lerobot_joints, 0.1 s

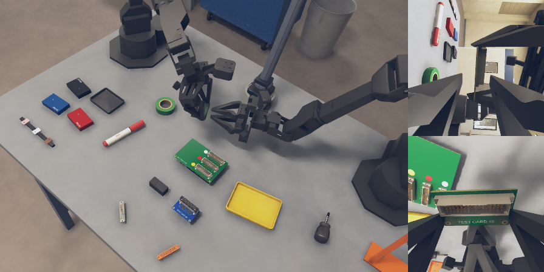R joints 58 9 100 21 55 -64, 246 -58 130, -10 40 -91, -93 -37 -6, 59. L joints 72 22 126 3 -57 -93, 234 -31 125, 35 -94 -2, -1 -3 100, 26. Camera 780 241 811, -54 -29 -79, -57 82 9
{"right_j1.pos": 58.1, "right_j2.pos": 9.2, "right_j3.pos": 100.0, "right_j4.pos": 21.1, "right_j5.pos": 55.3, "right_j6.pos": -64.4, "right_grip.pos": 89, "left_j1.pos": 71.8, "left_j2.pos": 22.2, "left_j3.pos": 126.0, "left_j4.pos": 2.8, "left_j5.pos": -57.0, "left_j6.pos": -92.6, "left_grip.pos": 39}

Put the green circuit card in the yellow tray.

{"right_j1.pos": 58.1, "right_j2.pos": 9.2, "right_j3.pos": 100.0, "right_j4.pos": 21.1, "right_j5.pos": 55.3, "right_j6.pos": -64.4, "right_grip.pos": 74, "left_j1.pos": 72.0, "left_j2.pos": 23.8, "left_j3.pos": 122.7, "left_j4.pos": 3.9, "left_j5.pos": -55.8, "left_j6.pos": -92.8, "left_grip.pos": 39}
